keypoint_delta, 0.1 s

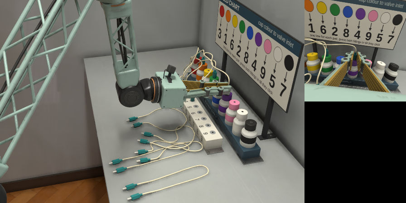R 246 632 1075, 96 12 24, 24 0 -97, 14. Base. Camera 1630, 0 54 84, 100 1 0

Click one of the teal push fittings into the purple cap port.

R501501501504500486497500512
